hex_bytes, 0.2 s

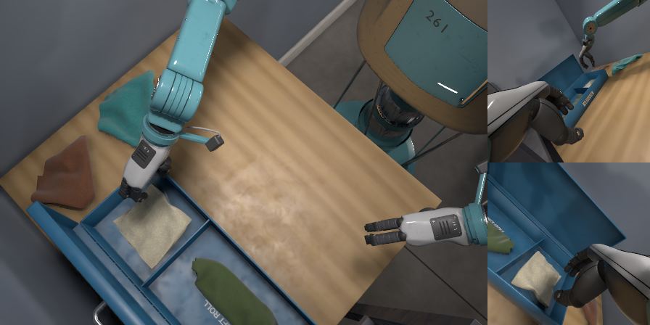R -171 770 194, -5 100 -4, -69 -6 -72, 41, tips 15 19 124, 21 75 125, 4 75 125. L 256 731 102, -37 93 7, 90 34 26, 40, tips 15 -19 124, 22 -74 125, 4 -75 125. Base. Camera 1773, 1 96 29, 100 -1 0

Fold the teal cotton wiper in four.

7DC7E37FE80A80783A937800800800800800800800800800800800800800800800938800800800800800800800800800800800800
